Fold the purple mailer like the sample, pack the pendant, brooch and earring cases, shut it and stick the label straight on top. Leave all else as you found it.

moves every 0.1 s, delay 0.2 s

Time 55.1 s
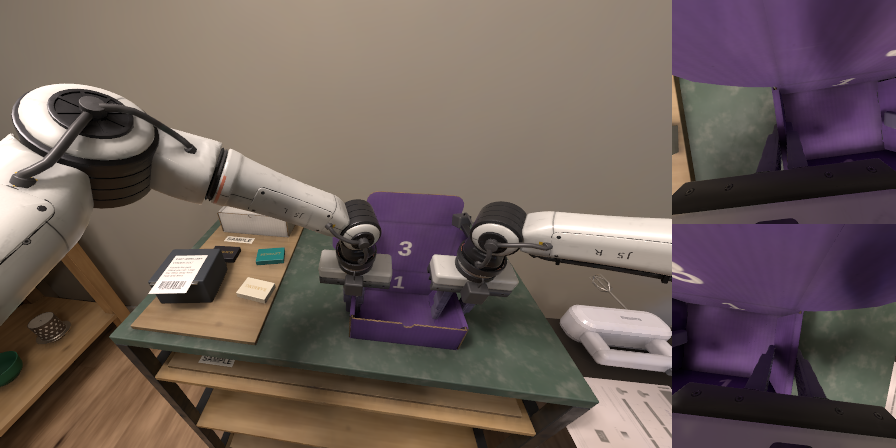C534 R562619333501598518599501488025e613532271 L512622340502598518599500488009e449519305

hold
hold
hold
R504502500500500498491
R504502500500500498491
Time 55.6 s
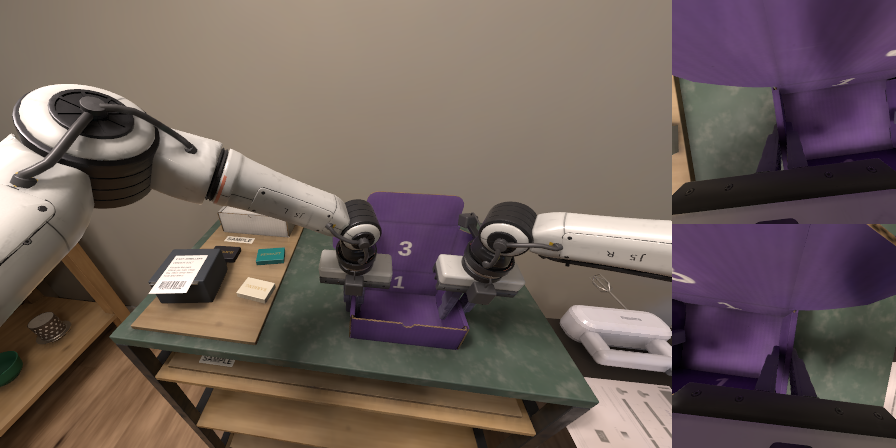C534 R564619333501598518599502488017e614532270 L512622340502598518599500488009e449519305

R504503500499501498491
hold
hold
R501503501500500499495
R501503501500500500495
hold
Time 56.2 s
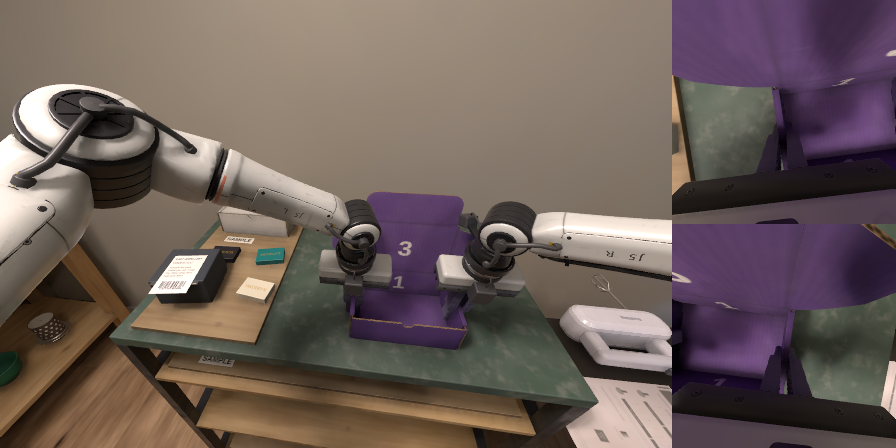C534 R564619333502598518599500488009e614532270 L512622340502598518599500488009e449519305

R500504501
R500507501
R500511501
R500514501
R501518501
R501521501
